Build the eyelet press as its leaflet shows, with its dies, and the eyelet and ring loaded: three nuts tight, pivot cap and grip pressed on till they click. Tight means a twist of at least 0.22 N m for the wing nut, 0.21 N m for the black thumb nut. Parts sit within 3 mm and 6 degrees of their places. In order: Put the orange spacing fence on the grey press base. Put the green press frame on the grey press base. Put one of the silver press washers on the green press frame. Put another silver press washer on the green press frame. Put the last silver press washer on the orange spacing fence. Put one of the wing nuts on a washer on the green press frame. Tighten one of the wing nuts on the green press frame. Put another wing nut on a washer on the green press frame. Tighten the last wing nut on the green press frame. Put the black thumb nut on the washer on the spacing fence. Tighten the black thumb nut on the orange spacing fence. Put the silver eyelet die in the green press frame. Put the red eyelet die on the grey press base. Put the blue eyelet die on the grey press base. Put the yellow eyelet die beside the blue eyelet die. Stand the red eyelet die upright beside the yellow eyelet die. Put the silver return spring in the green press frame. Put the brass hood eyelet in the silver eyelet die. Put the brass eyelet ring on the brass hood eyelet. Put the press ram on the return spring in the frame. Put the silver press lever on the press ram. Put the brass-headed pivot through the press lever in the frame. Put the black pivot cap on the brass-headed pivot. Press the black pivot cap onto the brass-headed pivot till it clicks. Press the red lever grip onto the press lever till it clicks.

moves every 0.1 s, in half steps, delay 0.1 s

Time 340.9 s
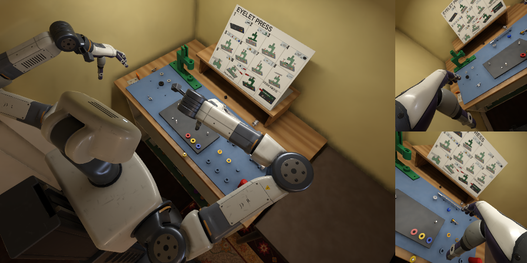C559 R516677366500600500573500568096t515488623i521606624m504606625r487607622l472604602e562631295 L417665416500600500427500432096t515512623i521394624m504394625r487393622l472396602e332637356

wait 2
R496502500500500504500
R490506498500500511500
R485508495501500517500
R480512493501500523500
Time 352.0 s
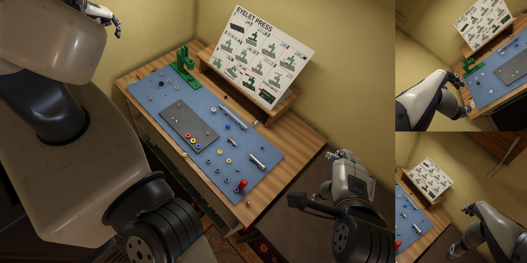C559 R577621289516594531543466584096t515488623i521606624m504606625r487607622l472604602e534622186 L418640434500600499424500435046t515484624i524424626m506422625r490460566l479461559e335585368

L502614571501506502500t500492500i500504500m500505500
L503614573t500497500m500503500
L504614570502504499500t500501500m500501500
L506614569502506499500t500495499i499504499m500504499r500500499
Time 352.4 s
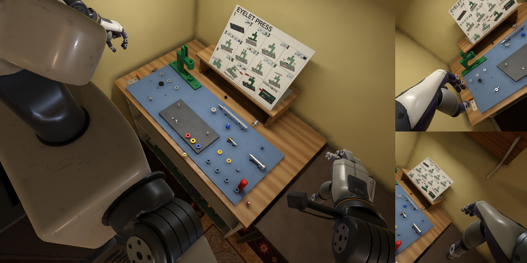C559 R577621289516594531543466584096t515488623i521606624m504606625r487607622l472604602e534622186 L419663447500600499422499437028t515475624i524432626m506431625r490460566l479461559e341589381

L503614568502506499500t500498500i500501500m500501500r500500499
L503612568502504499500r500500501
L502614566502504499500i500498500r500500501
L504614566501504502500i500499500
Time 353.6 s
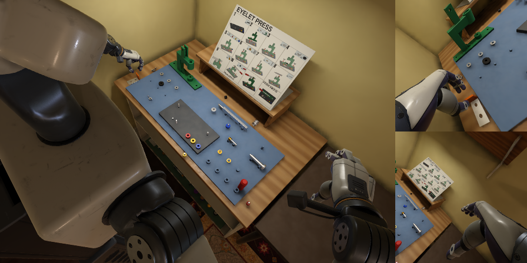C559 R577621289516594531543466584096t515488623i521606624m504606625r487607622l472604602e534622186 L420723478500600500417500444026t515474624i524433626m506433625r490460566l479461559e375621411

L502500499500500500500
hold
hold
Le495508493
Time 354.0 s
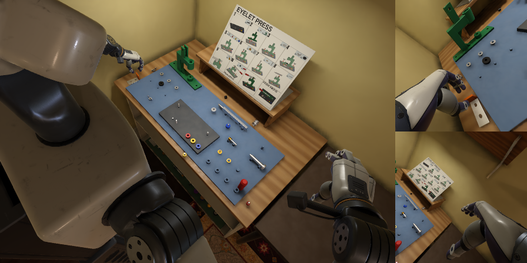C559 R577621289516594531543466584096t515488623i521606624m504606625r487607622l472604602e534622186 L420723478500600500417500444026t515474624i524433626m506433625r490460566l479461559e376621411

hold
Le488518488
Le487520486
Le487524484
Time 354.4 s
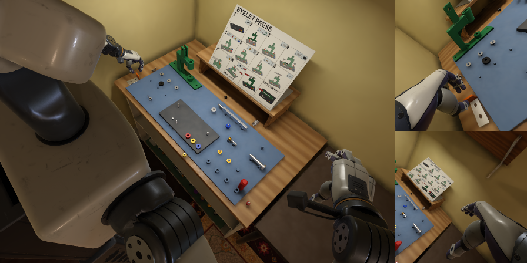C559 R577621289516594531543466584096t515488623i521606624m504606625r487607622l472604602e534622186 L421723478500600500417500444026t515474624i524433626m506433625r490460566l479461559e375623410

Le490520487
Le490522487
Le491524484
Le493526483
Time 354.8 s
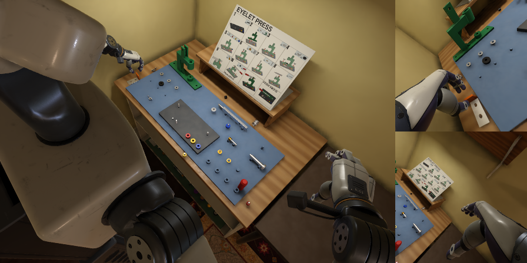C559 R577621289516594531543466584096t515488623i521606624m504606625r487607622l472604602e534622186 L420723479500600500417500444026t515474624i524433626m506433625r490460566l479461559e372627407

Le493528483
Le495530483
Le496532480
Le498534479
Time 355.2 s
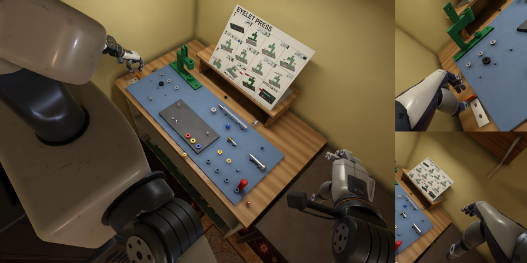C559 R577621289516594531543466584096t515488623i521606624m504606625r487607622l472604602e534622186 L420723478500600500417500444026t515474624i524433626m506433625r490460566l479461559e371633403

L500500500e500538478
Le503540477
Le507542475
Le511546476
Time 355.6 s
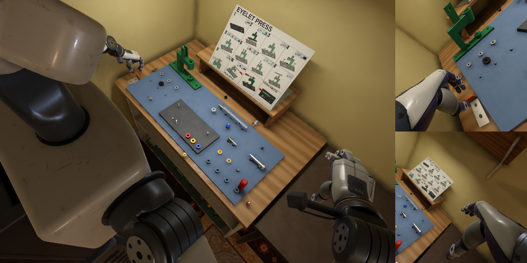C559 R577621289516594531543466584096t515488623i521606624m504606625r487607622l472604602e534622186 L420723479500600500417500444026t515474624i524433626m506433625r490460566l479461559e371640399

Le516546476
Le522546475
Le527546476
Le534548477
